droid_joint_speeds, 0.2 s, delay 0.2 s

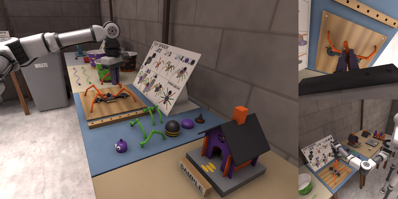R joints -72 96 80 96 82 99 49, 720 212 128, 0 -1 -100, -96 -28 0, 9. Torso joints 541. Base. Camera 315 -437 414, 62 64 -45, 72 -69 1

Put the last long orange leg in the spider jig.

[0.10, -0.04, -0.01, -0.42, 0.10, 0.06, 2.31, 1.00, 0.001, 0.000, 0.000, 0.00]
